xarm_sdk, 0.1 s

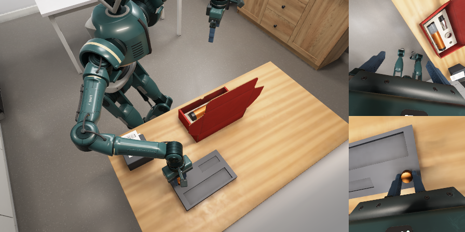R 474 -482 842, 16 -14 -98, -64 -77 0, 29. L 433 118 1145, 0 0 -100, 0 -100 0, 110. Base. Camera 547 -737 1730, -19 52 -83, 94 33 -1
right.set_servo_cartesian([473.6, -482.1, 841.9, -180.0, -12.3, -39.6])
right.set_gripper_position(221)
left.set_servo_cartesian([432.9, 118.3, 1144.8, -180.0, 0.0, 0.0])
left.set_gripper_position(850)
base.move(0.0, 0.0, 0.0)

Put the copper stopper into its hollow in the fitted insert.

right.set_servo_cartesian([473.6, -482.1, 855.4, -180.0, -12.3, -39.6])
right.set_gripper_position(143)
base.move(-0.2, 0.0, 0.0)
